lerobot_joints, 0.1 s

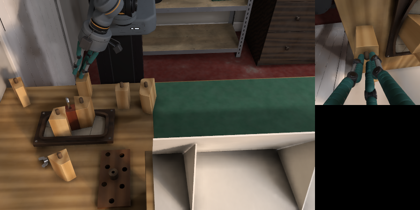R joints -24 30 3 139 -57 46 70, 444 -97 969, 6 -46 -88, 80 55 -23, 16. Torso joints 732. Base. Camera 1332 154 1718, -69 3 -73, 4 100 -1
{"j1.pos": -23.7, "j2.pos": 29.7, "j3.pos": 3.4, "j4.pos": 139.1, "j5.pos": -57.2, "j6.pos": 46.1, "j7.pos": 70.5, "grip.pos": 12, "t1.pos": 731.9, "forward.pos": 0.0, "left.pos": 0.0, "turn_left.pos": 0.0}

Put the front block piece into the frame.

{"j1.pos": -22.0, "j2.pos": 28.8, "j3.pos": -0.4, "j4.pos": 138.7, "j5.pos": -55.1, "j6.pos": 46.7, "j7.pos": 61.6, "grip.pos": 0, "t1.pos": 732.0, "forward.pos": 0.0, "left.pos": -0.1, "turn_left.pos": 0.0}
